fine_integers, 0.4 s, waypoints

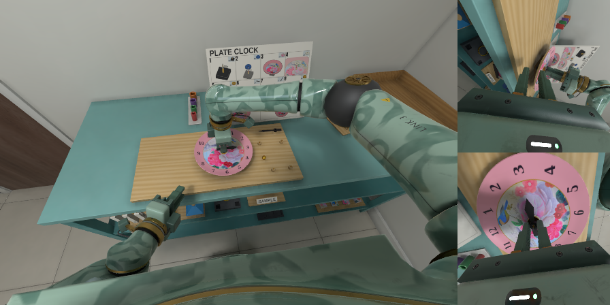R 499 -40 73, -1 -1 -100, -100 0 1, 15. L 340 110 79, 82 -37 -44, 40 -19 90, 20. Base. Head -8 56. Camera 129 -10 582, 56 -8 -83, -14 -99 0
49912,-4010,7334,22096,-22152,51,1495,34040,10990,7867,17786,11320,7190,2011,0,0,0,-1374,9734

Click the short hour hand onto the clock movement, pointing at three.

49984,-4003,6510,21981,-22258,53,663,34077,10988,7861,17700,11172,7243,1935,30,75,1,-1369,9730
